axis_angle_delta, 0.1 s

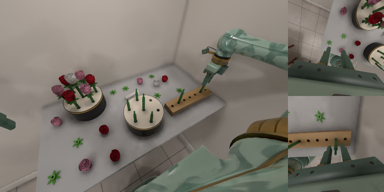R 380 -542 122, 0 1 -100, 18 -98 -1, 28. L 410 210 274, 6 1 -100, 13 -99 0, 34. Base. Camera 160 -38 507, 57 -31 -76, -48 -88 0

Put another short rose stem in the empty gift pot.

right position: 0.0 -0.1 -0.4; rotation: -0.25 -0.96 0.10 0.1
left position: 0.0 0.0 0.0
base: 0.0 0.0 0.0
